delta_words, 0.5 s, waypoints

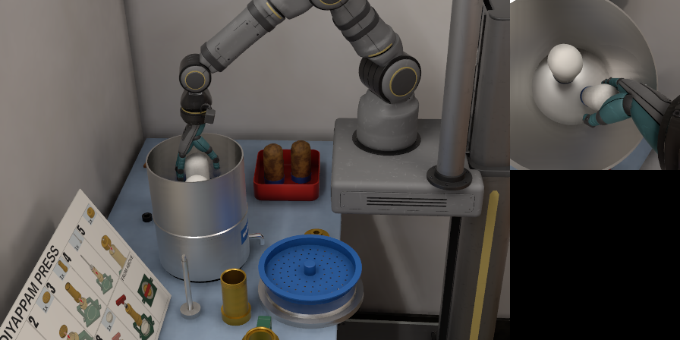R -136 841 1372, 54 84 1, -84 55 -2, 74, tips 12 27 105, 20 111 91, 4 115 97. Base. Camera 1780, -3 53 85, 100 5 0

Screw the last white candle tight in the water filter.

R left 21 away 27 ccw 73 close 1t500500500i500500500m499500499 B500500500
